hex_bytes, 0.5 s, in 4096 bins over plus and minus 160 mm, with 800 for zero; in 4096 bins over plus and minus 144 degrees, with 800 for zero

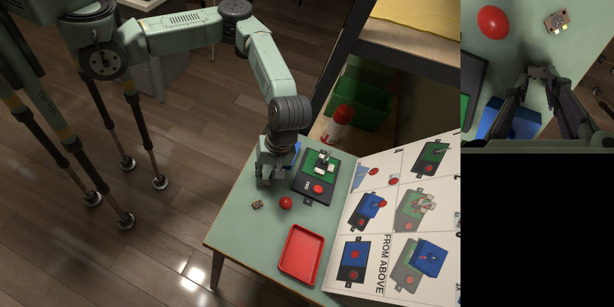R 148 594 362, 0 100 -1, -100 0 1, 27. Base. Camera 617, 7 80 59, 100 -8 0

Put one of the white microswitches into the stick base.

800802747800800800FE5800800800
